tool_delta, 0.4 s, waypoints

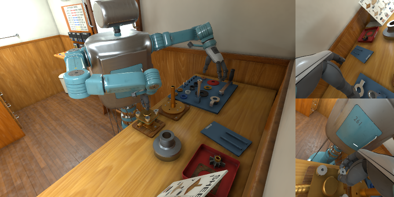R -50 459 648, 0 100 -1, -29 1 96, 15, tips 14 30 124, 25 59 125, 6 61 125. L 302 345 720, 0 100 0, -44 0 90, 96, tips 15 12 123, 24 -106 124, 6 -106 125. Base. Camera 1397, -5 54 84, 100 9 0

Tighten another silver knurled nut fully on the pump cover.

R500500500500499554486t506529488i496486494m499486493 L501501500t500500500i500501500m500500500 B500500500
